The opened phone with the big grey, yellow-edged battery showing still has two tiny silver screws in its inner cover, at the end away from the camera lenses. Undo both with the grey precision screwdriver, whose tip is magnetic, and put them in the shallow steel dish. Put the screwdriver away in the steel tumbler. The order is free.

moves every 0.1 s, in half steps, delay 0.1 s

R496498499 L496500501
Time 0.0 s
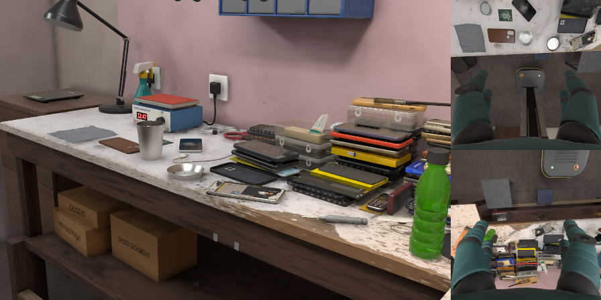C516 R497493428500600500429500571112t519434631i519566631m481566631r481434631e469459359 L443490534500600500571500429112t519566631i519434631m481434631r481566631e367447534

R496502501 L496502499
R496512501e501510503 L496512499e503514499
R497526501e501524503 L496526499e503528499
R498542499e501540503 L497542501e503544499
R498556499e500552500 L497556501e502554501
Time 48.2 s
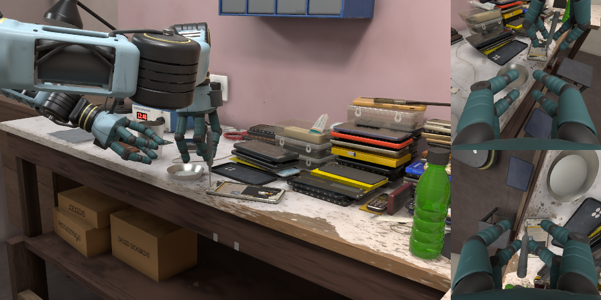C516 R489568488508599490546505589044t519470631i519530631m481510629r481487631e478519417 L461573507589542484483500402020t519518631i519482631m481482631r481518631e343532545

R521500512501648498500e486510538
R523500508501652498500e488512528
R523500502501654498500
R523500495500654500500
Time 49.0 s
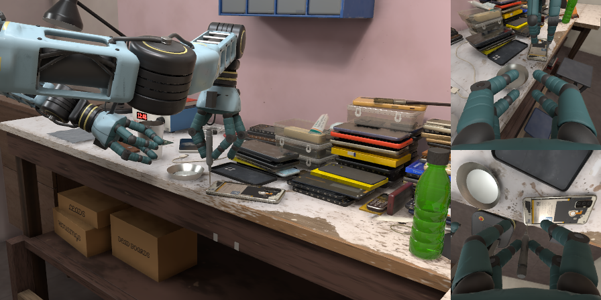C516 R496568489490599492588505452044t519470631i519530631m481510629r481487631e476522422 L461573507589542484483500402020t519518631i519482631m481482631r481518631e343532545

R511498474500654500500
R504500472499654502500
R499500472499654502500
R493500472499654502500
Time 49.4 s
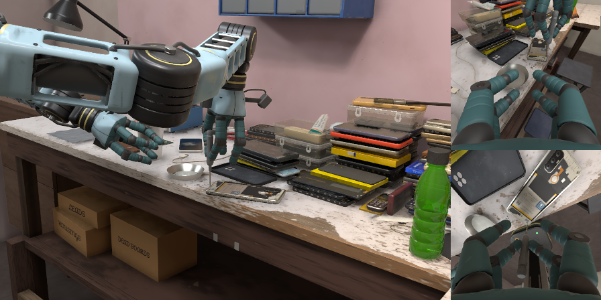C516 R498568486487599502524505403044t519470631i519530631m481510629r481487631e478524414 L461573507589542484482500402020t519518631i519482631m481482631r481518631e343532545

R489500473499654502500
R483498477499654502500
R480498480499654502500e498522459
R476498485499654502500
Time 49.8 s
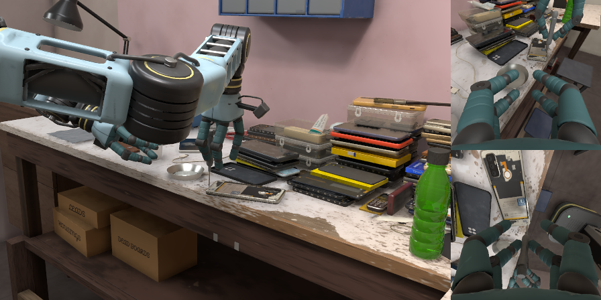C516 R497569482492599511445505417044t519470631i519530631m481510629r481487631e479527403 L461573507589542484482500402020t519518631i519482631m481482631r481518631e343532545

R472500490499654502500
R472500494499656502500
R472498501500656500500
R472500507500656500500
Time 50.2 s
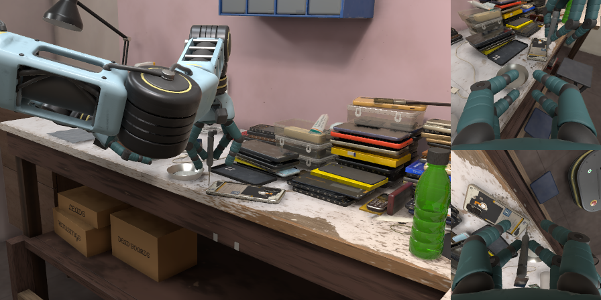C516 R494569480503599513401505484044t519470631i519530631m481510629r481487631e479530399 L461573507589542484482500402020t519518631i519482631m481482631r481518631e343532545

R473498511500654500500
R477500517500654500500
R481498519500650500500
R485500518500632500500
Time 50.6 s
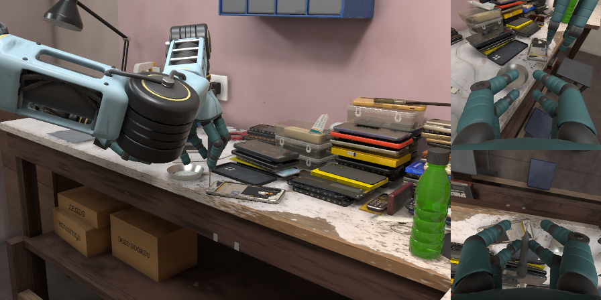C516 R490569482512599507422505562044t519470631i519530631m481510629r481487631e478533404 L461573507589542484483500402020t519518631i519482631m481482631r481518631e343532545

R490498516500606500500
R494500511500568500500
hold
hold
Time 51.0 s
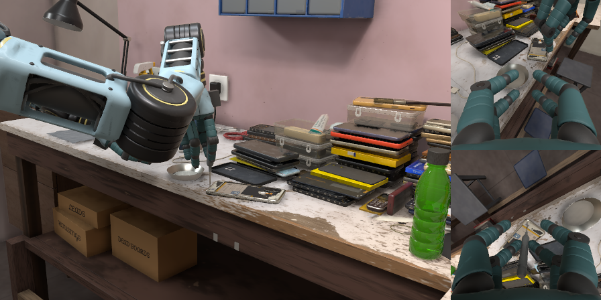C516 R488569484513599499474505596044t519470631i519530631m481510629r481487631e476535411 L461573507589542484483500402020t519518631i519482631m481482631r481518631e343532545

R498500499
hold
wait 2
R496502499501502498500
R496504499499502497500
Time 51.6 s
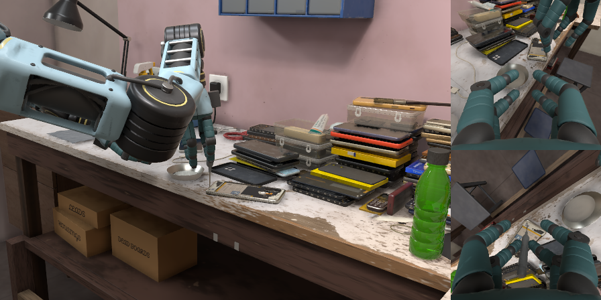C516 R488569484513599498479505598044t519470631i519530631m481510629r481487631e475535412 L461573507589542484483500402020t519518631i519482631m481482631r481518631e343532545

R496506499
R496506499
R498506499
hold
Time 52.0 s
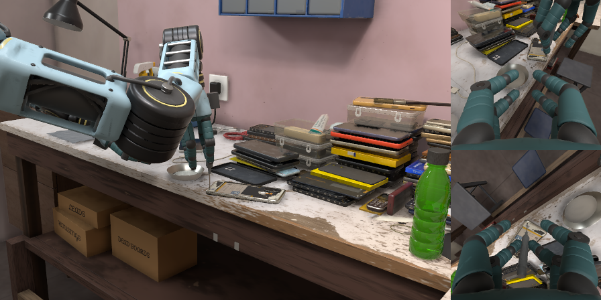C516 R488570484514599497480506598044t519470631i519530631m481510629r481487631e475535412 L461573507589542484483500402020t519518631i519482631m481482631r481518631e343532545

hold
hold
hold
hold
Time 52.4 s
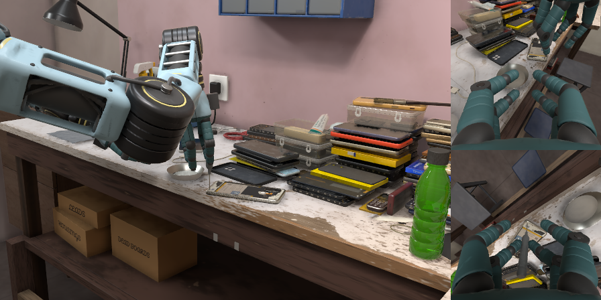C516 R488570484514599497480506598044t519470631i519530631m481510629r481487631e475535412 L461573507589542484483500402020t519518631i519482631m481482631r481518631e343532545

R499502497500488500500
R498502493500470500500
R500502487500442500500
R504502482500418500500
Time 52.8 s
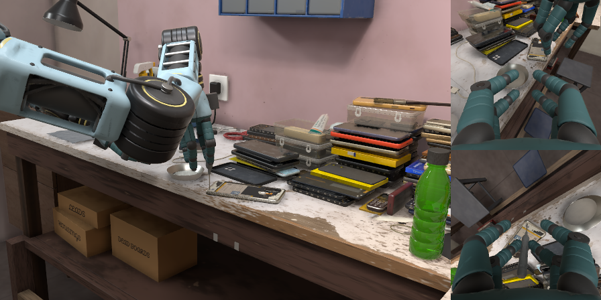C516 R488570484515599498475506597044t519470631i519530631m481510629r481487631e475535412 L461573507589542484483500402020t519518631i519482631m481482631r481518631e343532545

R507502481500402500500
R511500483500394500500
R512500483500390500500
R514500486500388500500
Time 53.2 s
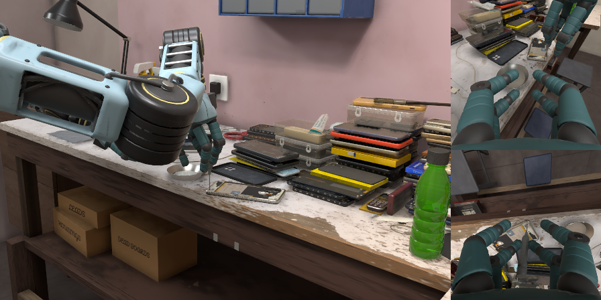C516 R489570482514599505435506576044t519470631i519530631m481510629r481487631e477534405 L461573507589542484482500402020t519518631i519482631m481482631r481518631e343532545

R517500489498388499500
R518500492498390499500
R519500494500390500500
R518500496500390500500
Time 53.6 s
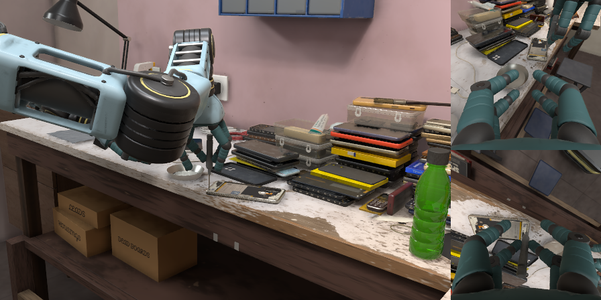C516 R492570480508599512402506518044t519470631i519530631m481510629r481487631e478531400 L461573507589542484483500402020t519518631i519482631m481482631r481518631e343532545

R519500500500390500500
R518500502501390498500
R517500506501390498500
R514500507501394498500
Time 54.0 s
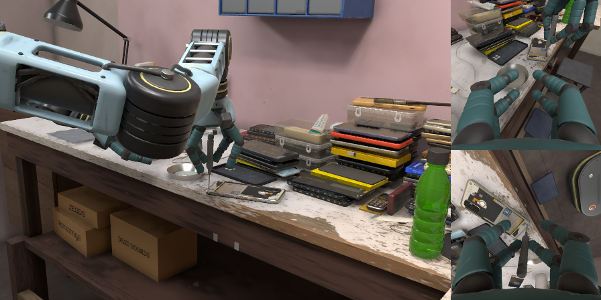C516 R494570480501599514406506467044t519470631i519530631m481510629r481487631e479530398 L461573507589542484483500402020t519518631i519482631m481482631r481518631e343532545

R512500509500410500500
R508500507500430500500
R505500504501456498500
hold
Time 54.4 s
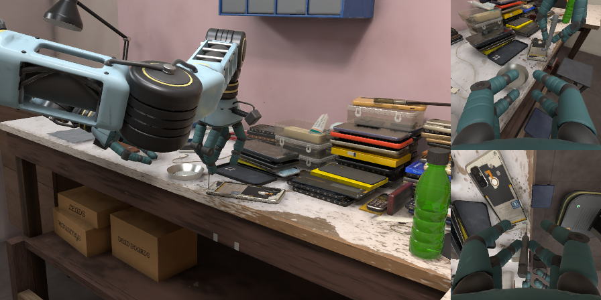C516 R497570482493599513437506423044t519470631i519530631m481510629r481487631e479528401 L461573507589542484483500402020t519518631i519482631m481482631r481518631e343532545

hold
hold
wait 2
R498496499
R498492499
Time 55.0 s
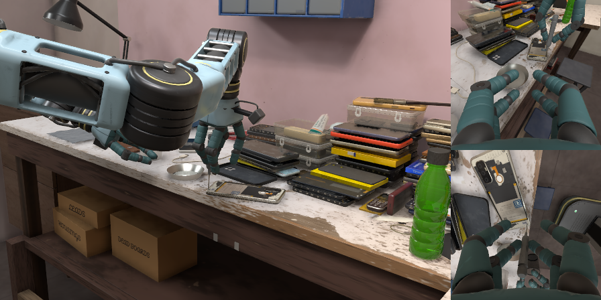C516 R497570482493599513442507419044t519470631i519530631m481510629r481487631e479528402 L461573507589542484483500402020t519518631i519482631m481482631r481518631e343532545

R498490499
hold
hold
hold
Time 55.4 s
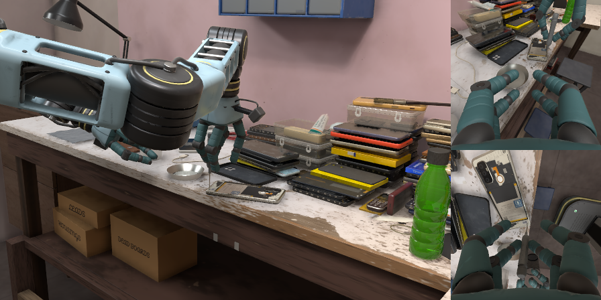C516 R497570482493599513442507419044t519470631i519530631m481510629r481487631e479528402 L461573507589542484483500402020t519518631i519482631m481482631r481518631e343532545

hold
hold
R496500501499500497500
R494502500498500495500
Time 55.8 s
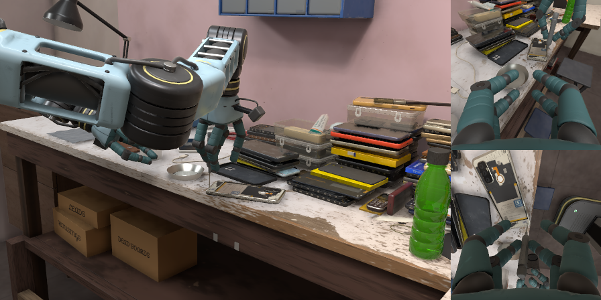C516 R497569482493599513442507419044t519470631i519530631m481510629r481487631e479528402 L461573507589542484483500402020t519518631i519482631m481482631r481518631e343532545

R494504500
R496506501
hold
hold
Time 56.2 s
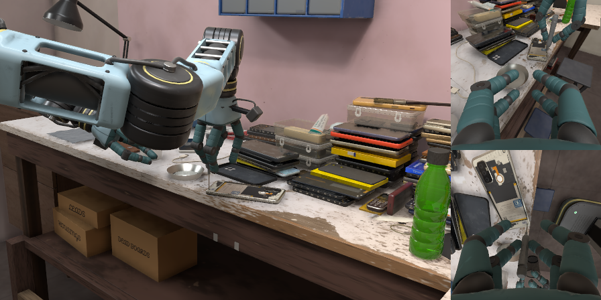C516 R496570482495599512442507419044t519470631i519530631m481510629r481487631e479528402 L461573507589542484483500402020t519518631i519482631m481482631r481518631e343532545

hold
hold
hold
R501502498500492500500
R502504501500482500500
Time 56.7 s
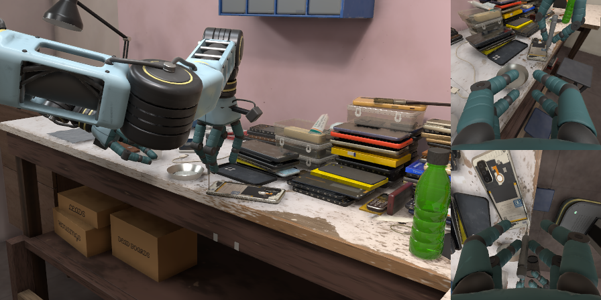C516 R496570482495599512442507419044t519470631i519530631m481510629r481487631e479528402 L461573507589542484483500402020t519518631i519482631m481482631r481518631e343532545

R503504503500464500500
R504504506500446500500
R505504510500426500500
R506504513500408500500
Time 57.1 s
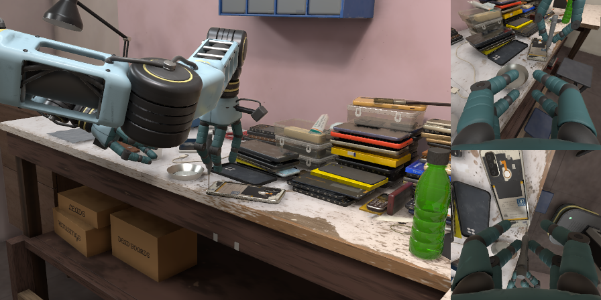C516 R497570483493599511459507409044t519470631i519530631m481510629r481486631e479528404 L461573507589542484483500402020t519518631i519482631m481482631r481518631e343532545

R505502517500396500500
R502502518501392498500
R500502519501390498500
R495502519503390499500
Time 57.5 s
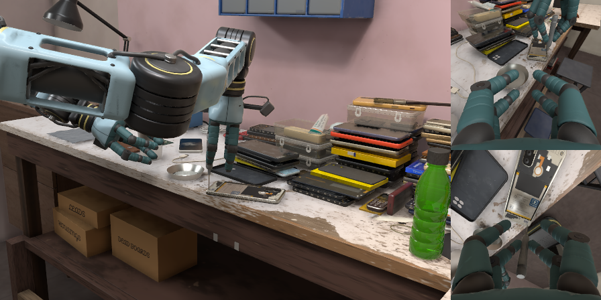C516 R498570485488599506511507401044t519470631i519530631m481510629r481486631e479526409 L461573507589542484483500402020t519518631i519482631m481482631r481518631e343532545

R493502519500390500500
R490502516500394500500
R488502515501396498500
R487502512501398498500
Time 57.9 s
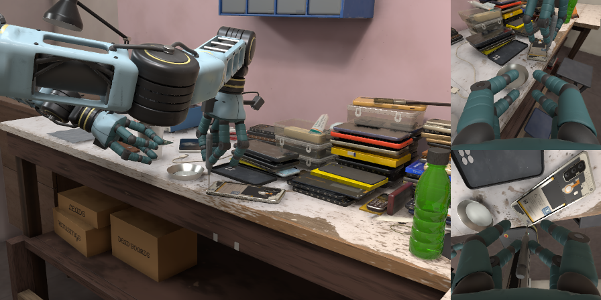C516 R497570488486599498563508423044t519470631i519530631m481510629r481486631e478524417 L461573507589542484483500402020t519518631i519482631m481482631r481518631e343532545

R486502510503400499500
R486502510502400501500
R483502507500400500500
R483502505500402500500
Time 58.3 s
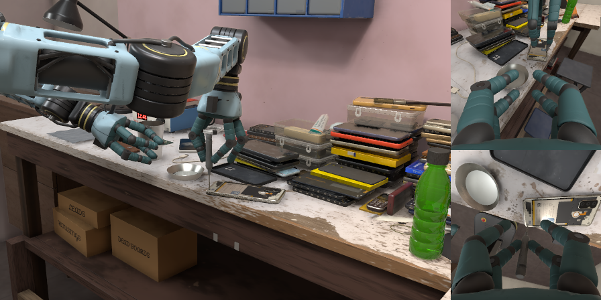C516 R495570490489599492594508466044t519470631i519530631m481510629r481486631e476522421 L461573507589542484483500402020t519518631i519482631m481482631r481518631e343532545

R482502502500402500500
R481502500500402500500
R482502498500400500500
R481502495502398501500
